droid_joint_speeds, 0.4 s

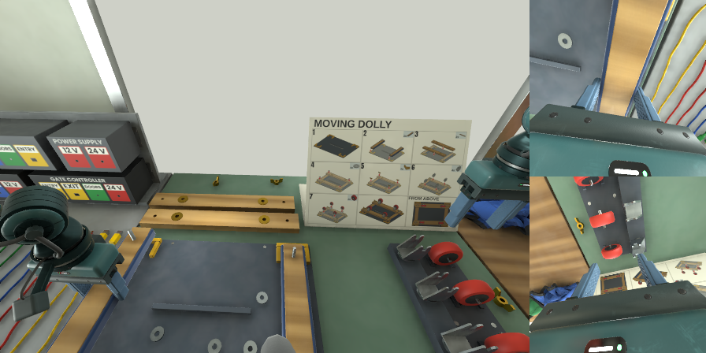R joints 97 73 -87 105 -86 98 -147, 420 -379 166, 0 0 -100, 1 100 0, 67. L joints 86 84 -96 134 -98 83 -129, 305 319 59, 0 0 -100, 0 100 0, 57. Torso joints 345. Base. Camera 116 5 482, 80 4 -60, 5 -100 0

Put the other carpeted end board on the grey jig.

[0.00, 0.00, 0.00, 0.00, 0.00, 0.00, 0.00, 0.39, -0.11, 0.07, -0.07, -0.08, -0.12, -0.15, -0.13, 0.57, 0.000, 0.000, 0.000, 0.000]
